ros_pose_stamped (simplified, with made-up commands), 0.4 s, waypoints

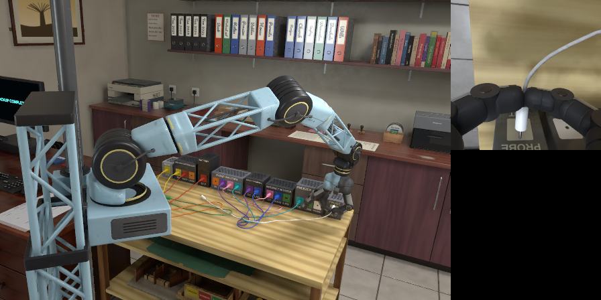R 895 166 867, -6 10 -99, -71 70 11, 0, tips 0 -13 157, 30 105 171, 0 8 160, -30 106 170. Base. Camera -9 -986 1565, 33 89 -31, 94 -34 4
pose: {position: {x: 0.8951, y: 0.1663, z: 0.8670}, orientation: {x: 0.385, y: -0.921, z: -0.057, w: 0.007}}
gripper: {position: 0.0000}
thumb: {thumb_x: 0.0000, thumb_y: -0.0133, thumb_z: 0.1575}
index: {index_x: 0.0303, index_y: 0.1055, index_z: 0.1708}
middle: {middle_x: 0.0000, middle_y: 0.0075, middle_z: 0.1597}
ring: {ring_x: -0.0303, ring_y: 0.1057, ring_z: 0.1704}
base: {forward: 0.0000, left: 0.0000, turn_left: 0.000}

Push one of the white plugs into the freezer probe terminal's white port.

pose: {position: {x: 0.9033, y: 0.1658, z: 0.8518}, orientation: {x: 0.386, y: -0.921, z: -0.053, w: 0.004}}
thumb: {thumb_x: 0.0000, thumb_y: -0.0115, thumb_z: 0.1561}
index: {index_x: 0.0303, index_y: 0.1068, index_z: 0.1699}
middle: {middle_x: 0.0000, middle_y: 0.0043, middle_z: 0.1576}
ring: {ring_x: -0.0303, ring_y: 0.1069, ring_z: 0.1706}
base: {forward: -0.0001, left: 0.0000, turn_left: -0.001}
